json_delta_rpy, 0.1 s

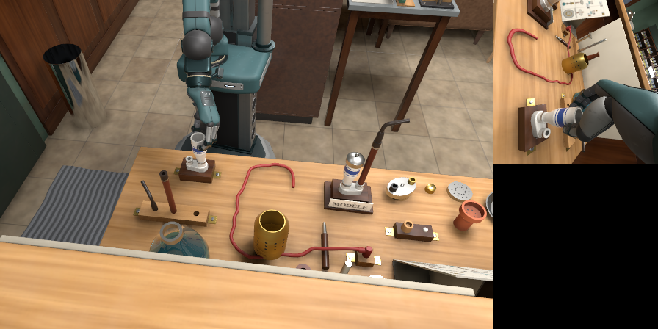R 523 137 142, 30 -28 -91, 70 72 1, 29, tips 14 24 124, 23 68 125, 7 68 125. Base. Camera 1124 426 832, -62 -16 -77, -26 97 1

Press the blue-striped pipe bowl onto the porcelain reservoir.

{"arm": {"position": {"x": 0.1, "y": 0.7, "z": 3.2}, "grip": 0.15}}
